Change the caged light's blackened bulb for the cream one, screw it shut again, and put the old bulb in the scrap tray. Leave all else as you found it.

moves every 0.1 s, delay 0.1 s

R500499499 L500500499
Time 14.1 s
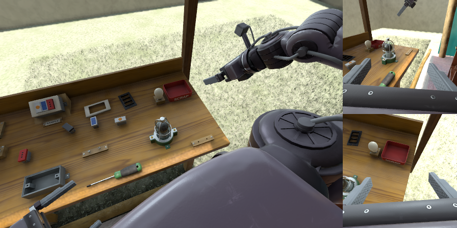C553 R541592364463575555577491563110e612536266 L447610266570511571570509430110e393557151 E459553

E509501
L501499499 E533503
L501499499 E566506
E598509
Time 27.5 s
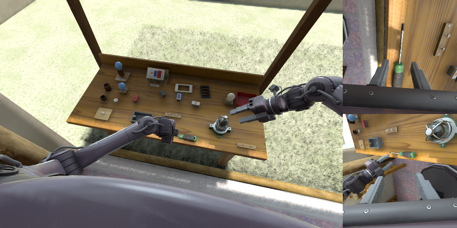C558 R566643335435574514573567485062e620568253 L501695340518593531518466592035e421614275 E511557

L504525508
L503521506
L502516504
L501511503
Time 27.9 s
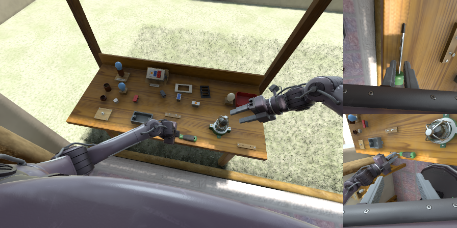C558 R566643335435574514573567485062e620568253 L503707344518593531518466592014e429615279 E511557

hold
L499501500
hold
L499499499500500500486
hold
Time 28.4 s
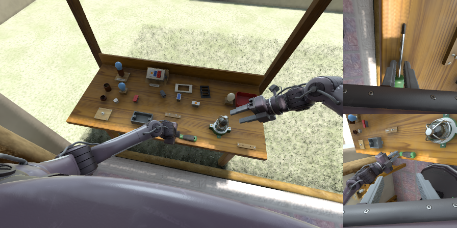C558 R566643335435574514573567485062e620568253 L504708344518593531518466592014e430615279 E511557

hold
hold
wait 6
L498499498
hold
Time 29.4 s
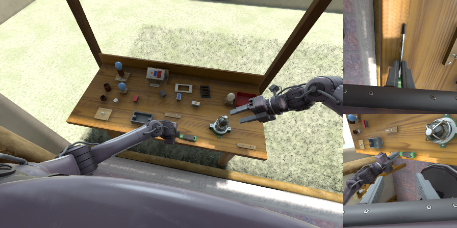C558 R566643335435574514573567485062e620568253 L504708344518593531518466592005e430615279 E511557

hold
hold
L499487500
L500474500
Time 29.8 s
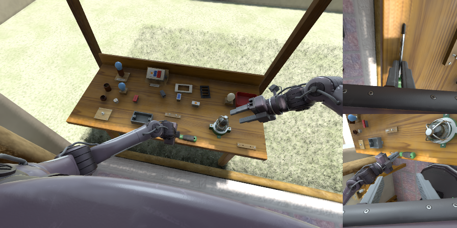C558 R566643335435574514573567485062e620568253 L503708344518593531518466592005e430615279 E511557

L503465499500500498500
L508463498500500496500
L517468497499499491500
L526475497498499485500
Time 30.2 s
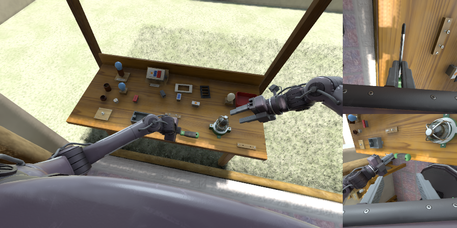C558 R566643335435574514573567485062e620568253 L505695344521593531517466592005e426615278 E511557

L531479497498500482500
L532481496498500481500
L532480496497500481500
L533479496497500481500
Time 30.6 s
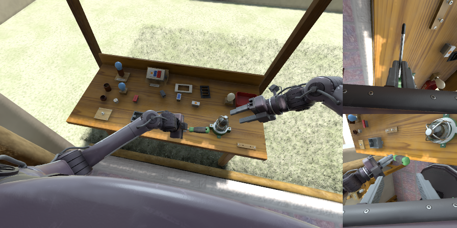C558 R566643335435574514573567484062e620568253 L520684342546585527506466594005e428617274 E511557

L532480495496500482500
L532480495496500482500
L531479496496501482500
L529480496496501483500
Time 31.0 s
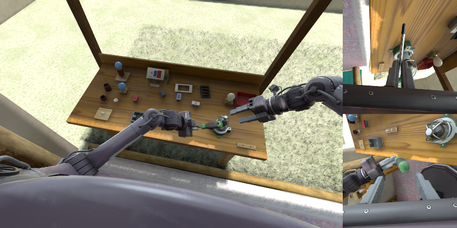C558 R566643335435574514573567485062e620568253 L533676341565572523499471596005e431618273 E511557

L522484497497501487500
L515489497498501491500
L507493498498500495500
L501497499499500498500
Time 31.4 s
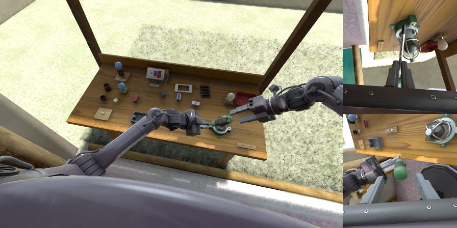C558 R566643335435574514573567485062e620568253 L544670340578559518495476597005e436619273 E511557

hold
hold
R492505500500500499482
R486513502
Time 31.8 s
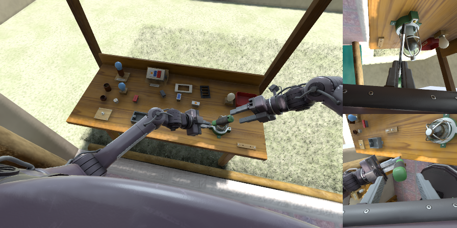C558 R566643335435574514573567485062e620568253 L544669340579558518495478597005e437619273 E511557

R481519503500500499500
R479522503
R479521502
R482518502
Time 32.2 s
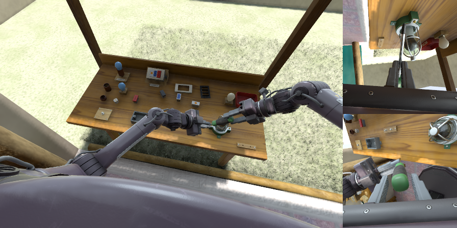C558 R559651336435575514573566484044e617572256 L544669340579558518495477597005e436619273 E511557

R486514501500500500500
R490510501
R494505500
hold
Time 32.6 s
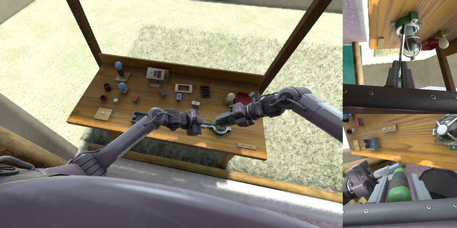C558 R553658337435575513573566484044e613576259 L544669340579558518495477597005e437619273 E511557

R499499499
R499499499500500500460
R499499499500500500460
R499499499500500500460
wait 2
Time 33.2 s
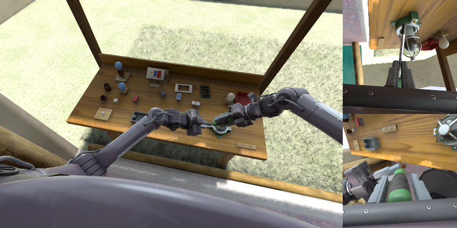C558 R553658337435575513573566484037e613576260 L544669340579558518495477597005e437619273 E511557

R499499499500500499470
hold
hold
R498499498500500500500
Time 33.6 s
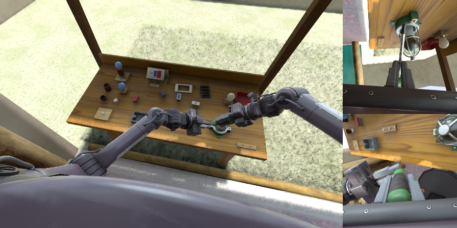C558 R553658338436575513574566484029e613576260 L544669340580558518495478597005e437619273 E511557

hold
hold
R499499499
hold
hold
L499499499500500500525
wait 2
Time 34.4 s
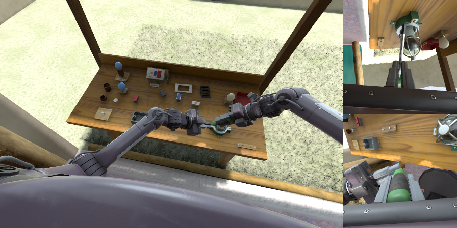C558 R553658337435575513574566484029e613576260 L544669340579558518495478597005e437619273 E511557

hold
hold
hold
hold
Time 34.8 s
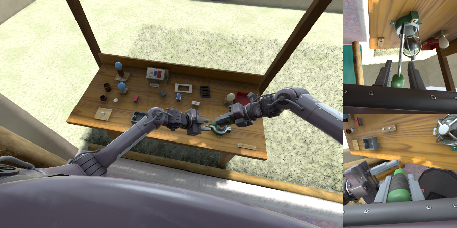C558 R553658337436575513574566484029e613576260 L544669340579558518495478597030e437619273 E511557

hold
R508496491499500495500 L489492497
R519493483498501490500 L478485494501500500514
R527491477497501487500 L469480492
R532489476496501484500 L466478491501500501500
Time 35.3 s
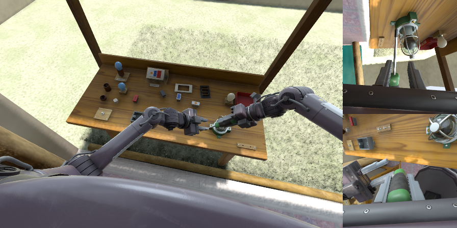C558 R558657332444582512580558482029e617572255 L538665338579558518495477597030e429619269 E511557

R536490484495502483500 L470483494505502504500
R538492496495502482500 L476490497510505508500
R537494510496502482500 L478495500513507510500
R534495521496501483500 L477496500513508511500
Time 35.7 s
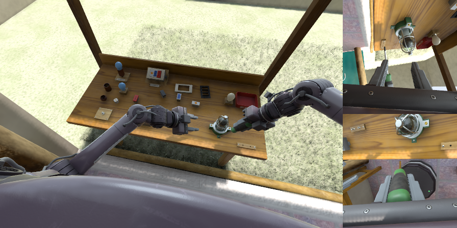C558 R575653329467594507591534477029e619566257 L526659337575563521502466594044e419616269 E511557

R527497530496501484500 L477495499512508511500
R518499536497502484500 L477494498512508511500
R507502539497502485500 L476495498512508511500
R499505537498501487500 L476495498512508511500
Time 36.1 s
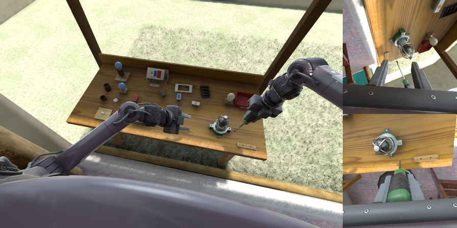C558 R586653340487599503596513473029e611564269 L518657336568570525517452586044e412613270 E511557

R493509526499500492500 L476495498511509511500
R490513512500503497500 L477495498511509512500
R493510502501520499500 L478495497510509512500
R498503498501534500500 L478494497510509512500
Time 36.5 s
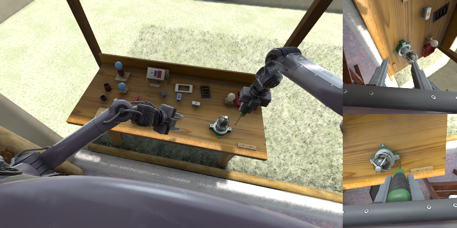C558 R584658351500600500594500467029e597566281 L507655335557576530540442571044e403606271 E511557

R500499498500525501500 L478494498510510512500
L477495498509510513500e491490504
R498499499500501500500 L476495499508510513500
L477495498508510513500
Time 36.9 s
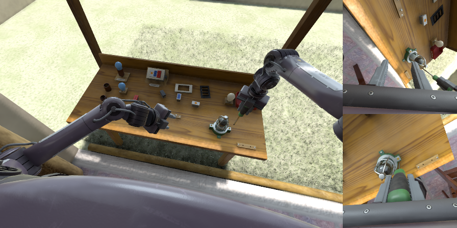C558 R584658352500600500581500441029e596567282 L497653336548581533558442557044e398602272 E511557

L477495498508510513500
L477494497507510513500
L477494497506511513500
R500499498 L477495498506511513500
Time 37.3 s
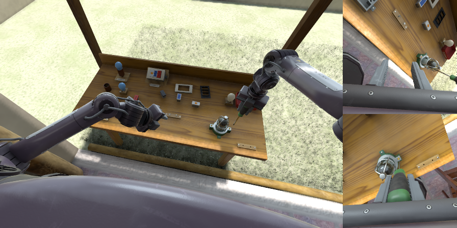C558 R584658351500600500581500441029e597567282 L487651335537585537577450540044e393597274 E511557

L477494498506511513500
L477494498505511513500
L477494498505511514500
R500499498 L477494498504511514500
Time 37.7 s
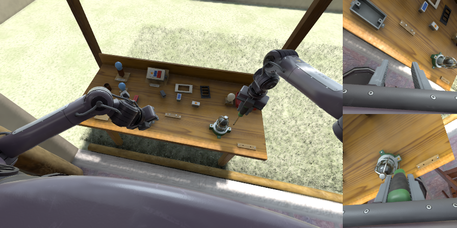C558 R584658351500600500581500441029e597567282 L477649335526588539591464521044e389591276 E511557

L477494497504511514500
L477494498504511514500
L478495497503511513500
L479495498502510513500
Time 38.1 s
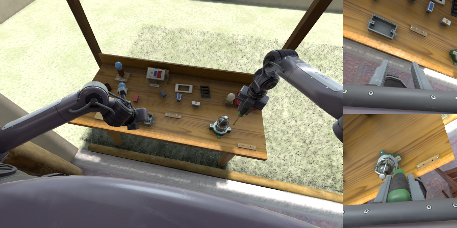C558 R584659351500600500581500441029e597567282 L466646334512590542599486501044e386585277 E511557

L483496498501508510500
L489496498501506507500
L494497498500503504500e501497505
Le502499505
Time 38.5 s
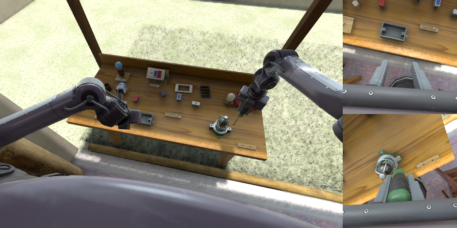C558 R584659351500600500581500441029e597567282 L459644334505590543599499490044e385583278 E511557

hold
hold
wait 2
L501500498
R501499497
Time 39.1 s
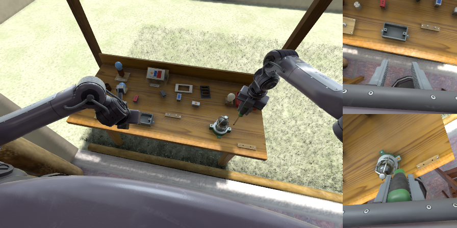C558 R584658351500600500581500441029e597567282 L459644334505591542599500489044e386582279 E511557

hold
hold
hold
R498506499
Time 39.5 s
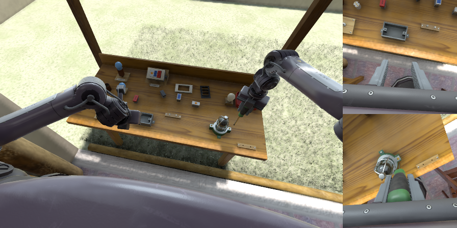C558 R584658351500600500581500441029e597567281 L459644334505591542599500489044e386583279 E511557

R496514499
R495518500
R496517500
R497513499
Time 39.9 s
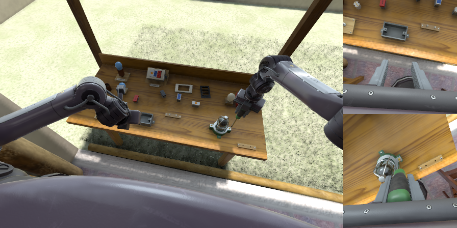C558 R582666352500600500581500441029e593571283 L459644334505591542599500489044e386583279 E511557

R499510498
R500508499
R501506498
R500504498
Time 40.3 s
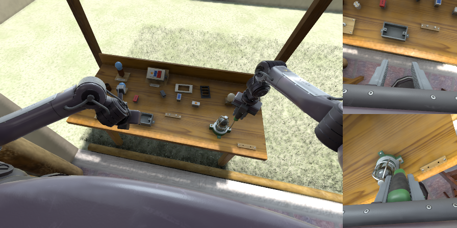C558 R582669352500600500581500441029e591572284 L459644334505591542599500489044e386583279 E511557

hold
hold
hold
R500503498500479500500
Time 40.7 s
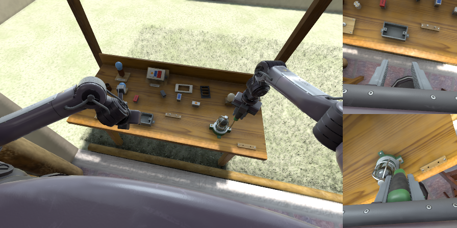C558 R583669353500600500581500441029e591573285 L459644334505591542599500489044e386583280 E511557

R500502498500458500500
R500501498500450500500 L501499499
R500501498501449500500
R500501498501449500500
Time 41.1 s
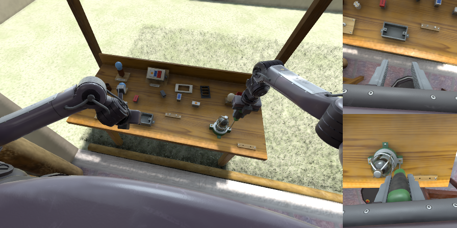C558 R582670352500600500600500497029e590570285 L459644334505591542599500489044e386583279 E511557

R500501498501449500500
R500501498500449500500
R500501499500449500500
R500501498500450500500
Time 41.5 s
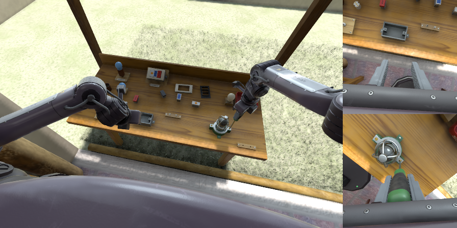C558 R582670352500600500574500567029e591567286 L459644334505591542599500489044e386583279 E511557

R500501498501450500500
R500501498501449500500
R500501498500452500500
R500501499500471500500
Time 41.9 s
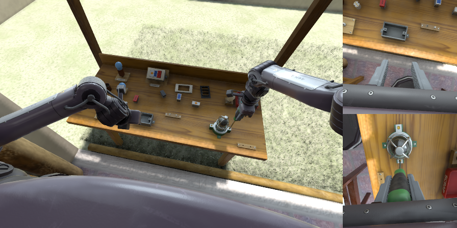C558 R582670352500600500508500600029e591562288 L459644334505591542599500489044e386583279 E511557

R500501498500490500500
hold
hold
R500498498
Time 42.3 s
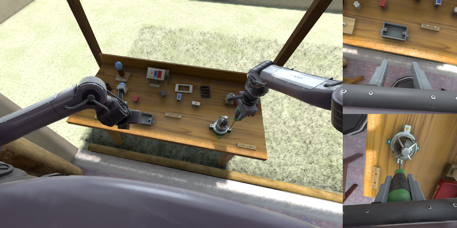C558 R582670352501600500490500600029e590560288 L459644334505591542599500489044e386583279 E511557

R500495498501504501500
R500495499501523501500
R501497499500543500500
R500499497500552500500
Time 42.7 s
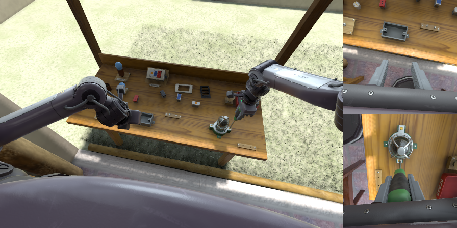C558 R582669352500600500515500599029e591560287 L459644334505591542599500489044e386583279 E511557

R500499498500554500500
R500499498500554500500
R500499499500554500500
R501499499500554500500
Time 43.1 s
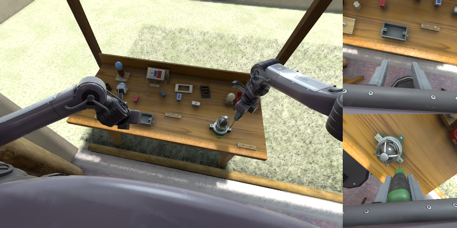C558 R582668352500600500588500548029e592566285 L459644334505591542599500489044e386583279 E511557

R500499498500554500500
R500499498501554500500
R500499498501554500500
R501499498500555500500
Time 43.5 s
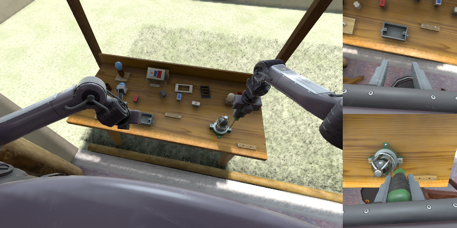C558 R582669352500600500594500467029e592571284 L459644334505591542599500489044e386583279 E511557

R501499498500554500500
R500499498500554500500
R501499498500554500500
R500499498500554500500
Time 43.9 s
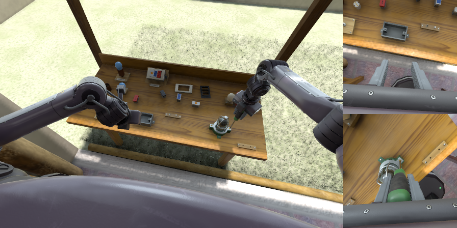C558 R582669352500600500548500412029e591574283 L459644334505591542599500489044e386583279 E511557

R500499497500554500500
R500499497501554500500
R500499497501554500500
R500499498500554500500
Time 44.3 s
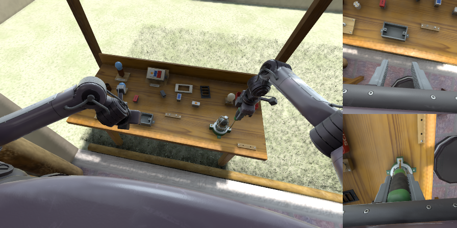C558 R582669352500600500459501409029e591578281 L459644334505591542599500489044e386583279 E511557

R500499498500555501500e494502503
R500499498500554501500
R500499498500554500500
R499500497500554500500
